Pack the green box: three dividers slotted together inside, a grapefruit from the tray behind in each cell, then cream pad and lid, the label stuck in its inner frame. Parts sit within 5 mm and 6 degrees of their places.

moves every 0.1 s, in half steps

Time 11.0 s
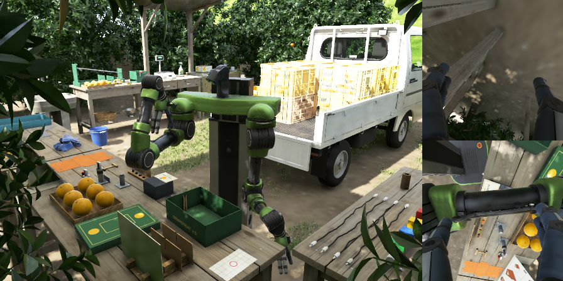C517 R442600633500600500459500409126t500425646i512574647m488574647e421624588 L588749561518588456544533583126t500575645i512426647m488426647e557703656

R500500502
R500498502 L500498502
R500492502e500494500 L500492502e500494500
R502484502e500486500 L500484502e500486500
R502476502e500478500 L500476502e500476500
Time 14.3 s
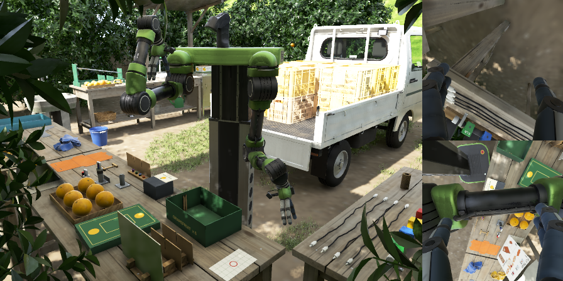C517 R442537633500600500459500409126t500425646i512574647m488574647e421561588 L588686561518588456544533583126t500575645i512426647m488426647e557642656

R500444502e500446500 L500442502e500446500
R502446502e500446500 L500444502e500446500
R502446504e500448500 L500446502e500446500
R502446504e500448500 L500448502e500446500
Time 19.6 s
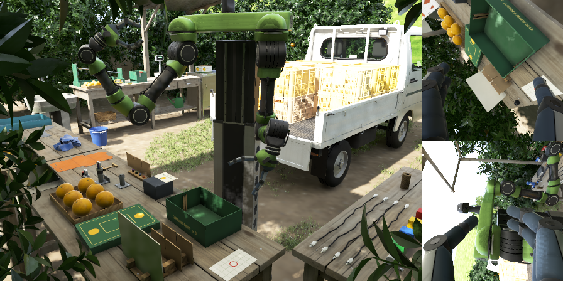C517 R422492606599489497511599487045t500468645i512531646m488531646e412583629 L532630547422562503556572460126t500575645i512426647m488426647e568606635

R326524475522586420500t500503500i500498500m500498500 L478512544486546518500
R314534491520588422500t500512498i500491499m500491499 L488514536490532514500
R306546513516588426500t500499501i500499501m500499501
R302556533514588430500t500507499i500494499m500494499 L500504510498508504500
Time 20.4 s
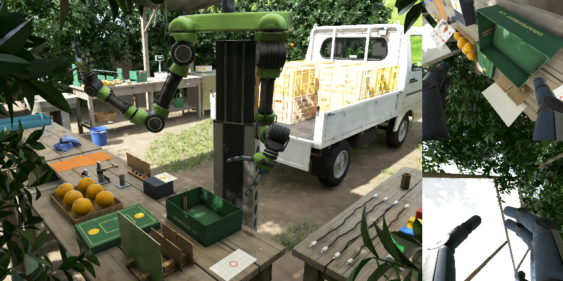C517 R356509615519440423562569462035t500473646i512525647m488525647e429599658 L530632553419557515542573447126t500575645i512426647m488426647e568605639

R357572637500570442500
R371572653494566442500
R389570668488560442500
R405572678482558444500
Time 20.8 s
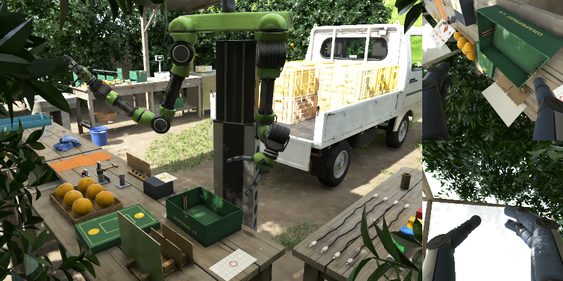C517 R333522640470439426562546437036t500473645i512526647m488526647e437603664 L530632553419557514542573447126t500575645i512426647m488426647e568605638

R423572686476554444500
R437576686474554446500
R455572672474550452500
R471570652474544456500
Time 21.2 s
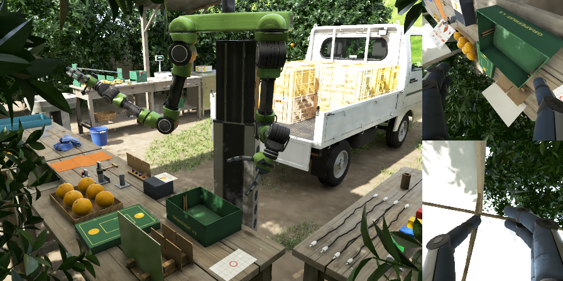C517 R321536671433446449549519415036t500473645i512526647m488526647e443605667 L530631553419557514542573447126t500575645i512426647m488426647e568605638

R483570640474540460500
R491586644470542454500
R499606654468546448500
R513630654468550442500
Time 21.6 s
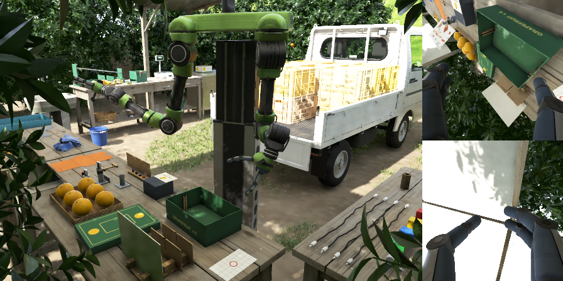C517 R318552696411461477528493404036t500473645i512526647m488526647e448606668 L530632553419557514542573447126t500575645i512426647m488426647e568605638

R527648644468552438500
R544664622472550434500
R556676598474548430500
R572684572474544428500
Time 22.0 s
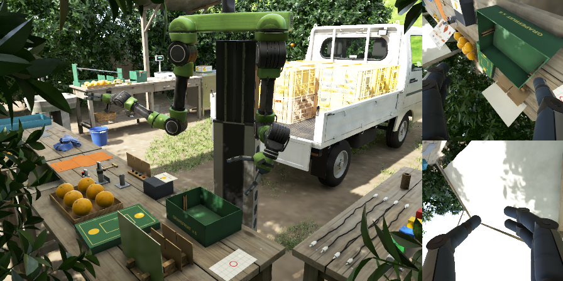C517 R324581717400496507494473404036t500473645i512526647m488526647e454607667 L530631553419557514542573447126t500575645i512426647m488426647e568605638

R582688550474540428500
R596688526474536430500
R606686506474532432500
R616682488474528432500 L502500502
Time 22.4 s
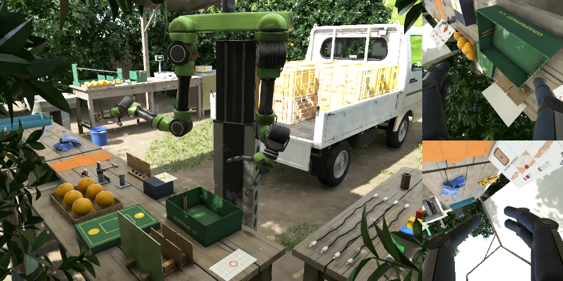C517 R340613721410537524463468413036t500473645i512526647m488526647e461608664 L530631553419557514542573447126t500575645i512426647m488426647e568605638

R624676474474524434500
R632666461476522434500
R638656451478520436500
R640640445480518438500
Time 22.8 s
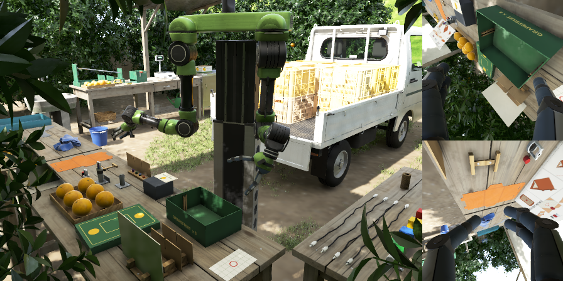C517 R359638716430566527444474421036t500473645i512526647m488526647e470608661 L530632553419557514542573447126t500575645i512426647m488426647e568605639

R638624445482514444500
R624602450484512450500
R608580458488510458500
R586558468490508468500
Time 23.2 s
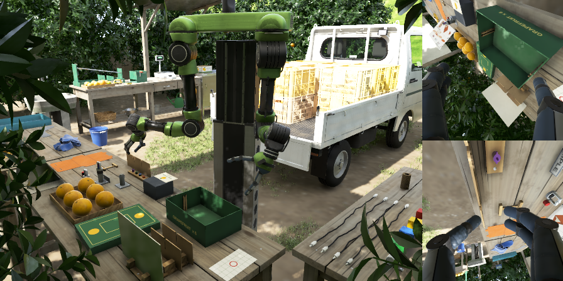C517 R383659707457587524431486429036t500473645i512526647m488526647e478607660 L530632553419557514542573447126t500575645i512426647m488426647e568605639

R564540478494504476500
R538524488496502486500
R518510494
hold
